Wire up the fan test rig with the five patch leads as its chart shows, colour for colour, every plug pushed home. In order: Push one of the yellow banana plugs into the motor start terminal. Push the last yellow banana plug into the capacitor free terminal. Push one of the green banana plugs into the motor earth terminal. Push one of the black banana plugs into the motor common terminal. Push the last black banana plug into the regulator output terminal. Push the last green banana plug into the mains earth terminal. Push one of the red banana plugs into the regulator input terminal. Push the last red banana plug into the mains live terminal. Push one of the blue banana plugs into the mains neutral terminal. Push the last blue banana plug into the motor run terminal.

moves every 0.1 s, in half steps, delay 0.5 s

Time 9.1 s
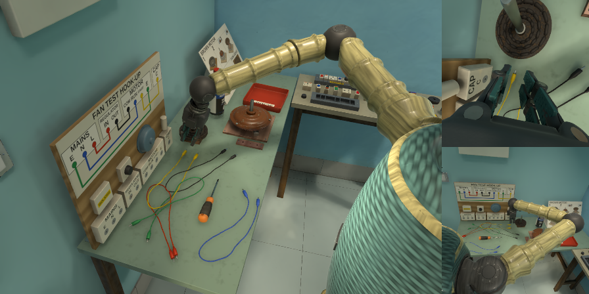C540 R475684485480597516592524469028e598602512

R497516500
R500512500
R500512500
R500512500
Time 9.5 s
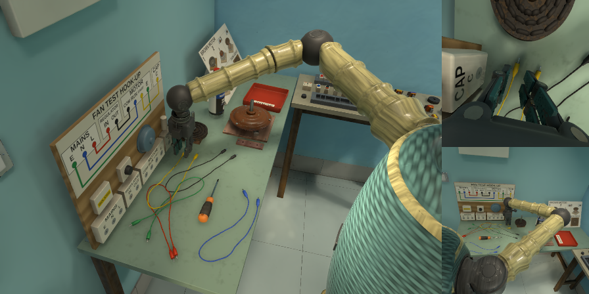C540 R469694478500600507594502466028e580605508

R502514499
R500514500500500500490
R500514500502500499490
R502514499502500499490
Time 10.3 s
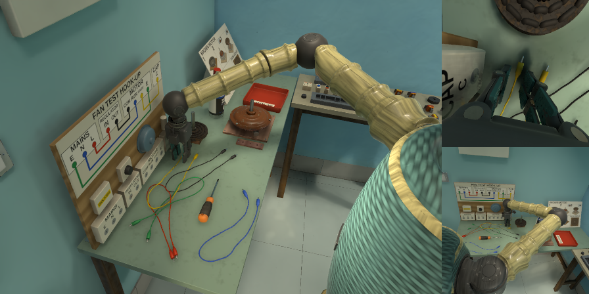C540 R467698478502600505594500466028e577607507

hold
hold
hold
R506498498
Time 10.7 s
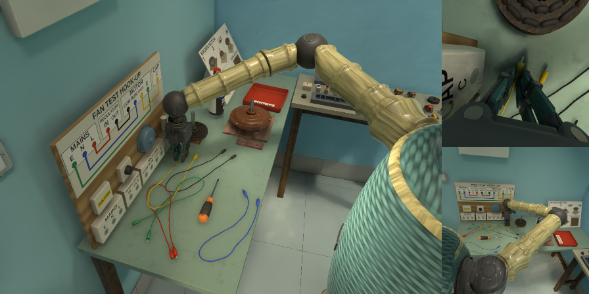C540 R467698478502600505594500466010e577607507

R513482494500498500500e514494504
R519458488496482501500e527490509
R521442478491466502500e537486511
R518444471487448506500e537490511
R514456469483436508500e537498511
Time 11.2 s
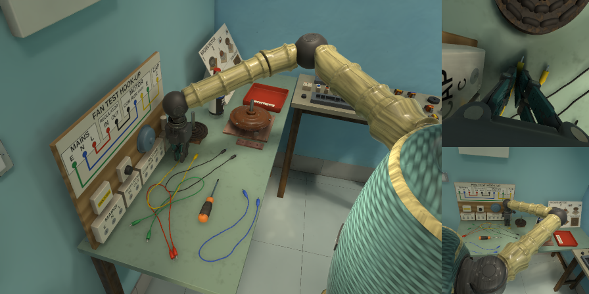C540 R467698477502600506594500466009e577607507

R510464467483430511500e533502510
R508470468484430512500e530510509
R502476468487430516500e523510507
R500484467486430518500e521518507
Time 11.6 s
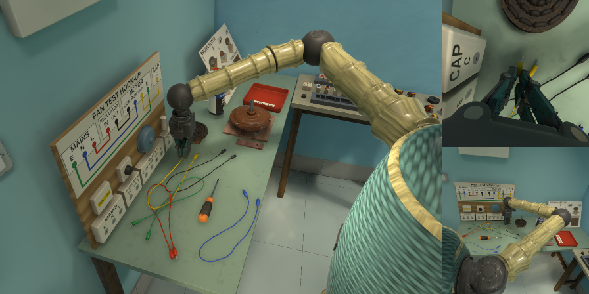C540 R472689474500600502599500483009e582605508

R494494467488430520500e511524504
R490504467490432523500e511526504
R482516468490434526500e501532502
R476522470493436526500e492536499
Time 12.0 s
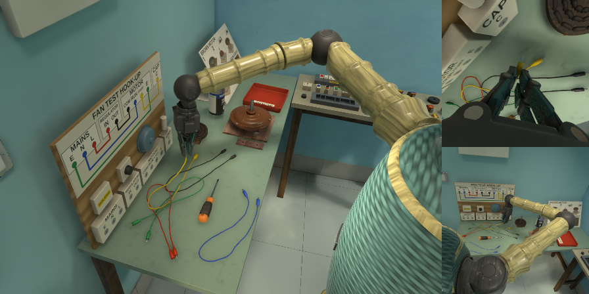C540 R474682467494599488593510534009e589605511

R470524478495450522500
R466520489495466517500
R469512499497482510500
R474508503
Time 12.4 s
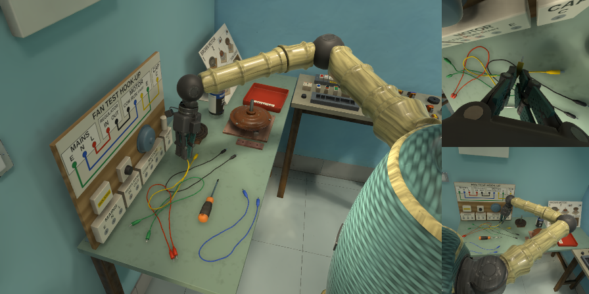C540 R472681460488596475561527574009e592610512

R485504504
R496500501
hold
hold
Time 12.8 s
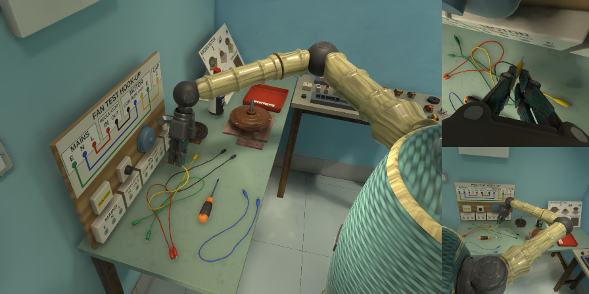C540 R465686456484593466529537588009e589616511

hold
hold
hold
hold
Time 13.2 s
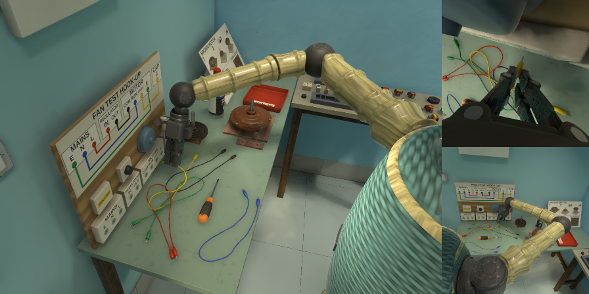C540 R463687457483593466528537588009e587617510

hold
R492500499
R486498501
R486498501
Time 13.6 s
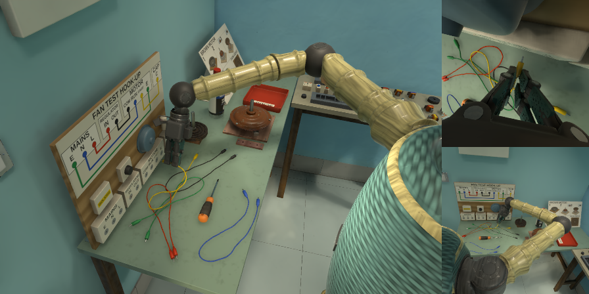C540 R463687457483593466528537588009e587616510

R490498500
R491500502
R490500503
hold
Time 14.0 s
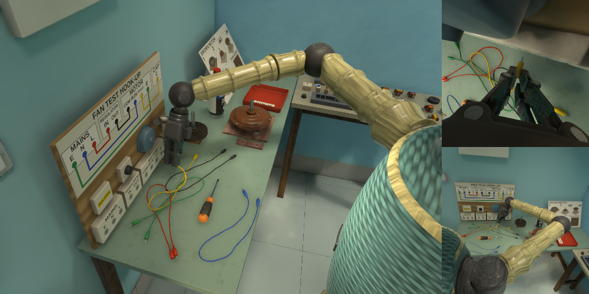C540 R461687457483593466528537588009e586616510

hold
hold
R494500502
R490500503
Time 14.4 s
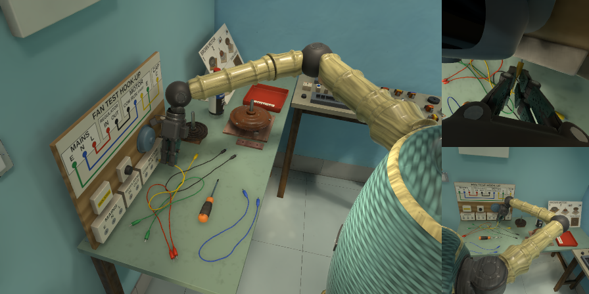C540 R459687458484593466528537588009e584616509

R487502503
R487502503
hold
hold
R484502505501502504500
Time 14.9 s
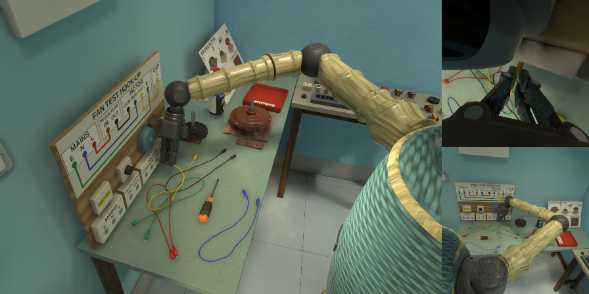C540 R459687458484593466528537588009e583616509

R478502507
R475502507502502506500
R475502507
R473502508
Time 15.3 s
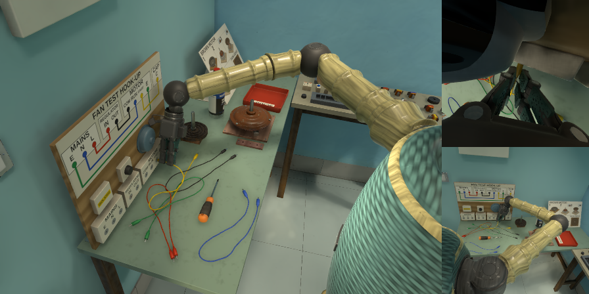C540 R458686458484593466528537588009e582616509

hold
hold
R474502505
hold
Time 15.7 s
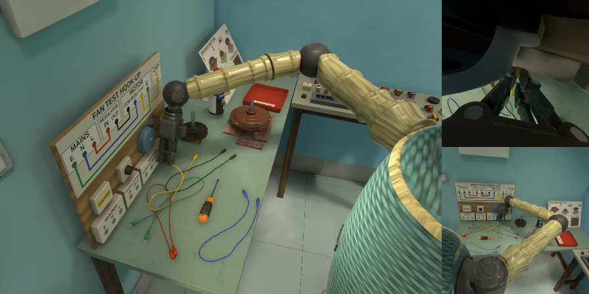C540 R457687458484593466528538588009e581616509

R475502507
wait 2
R481502505
R487502503501502504500
R494502499501502502500
R499502498500500500500
R500502497500500500500
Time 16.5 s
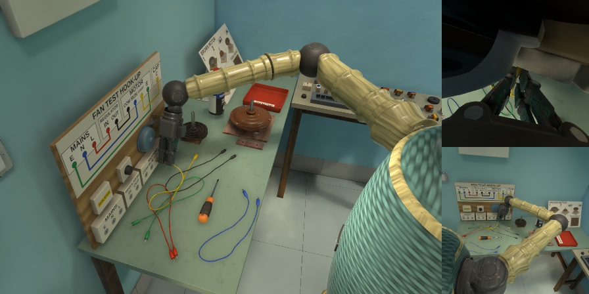C540 R457687458484593466528537589009e581616508

hold
hold
R502500499499500498511
hold
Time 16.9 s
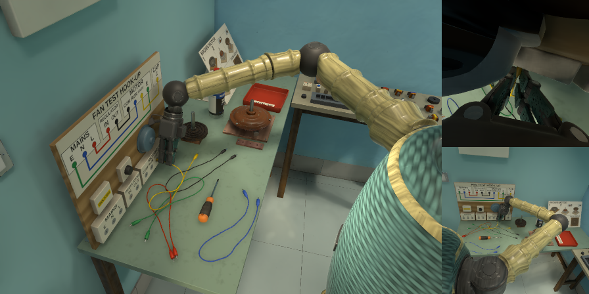C540 R457687458484593466528537589009e581615509

R500500500500500500500
R498500497
R502492499
R510478503e512508506
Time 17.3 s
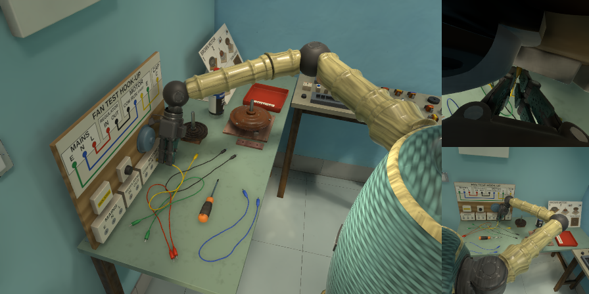C540 R457687458483593466528537589009e582615509

R523466513503510498500e527502509
R536462523505526493500
R541466529507544489508
R542480528509558488500
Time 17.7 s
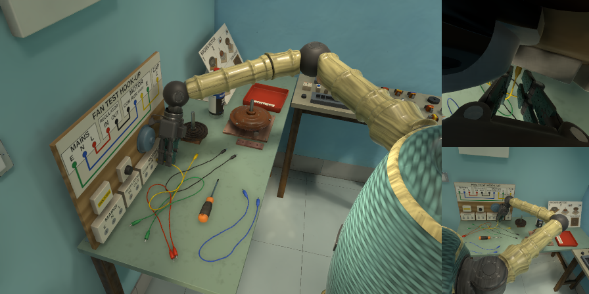C540 R457687458484593466528537588020e582615509

R541492529510566490500e546474510
R541496529508568491500e542482508
R541498529508568494500e538484506
R539498530509568498500e541486506
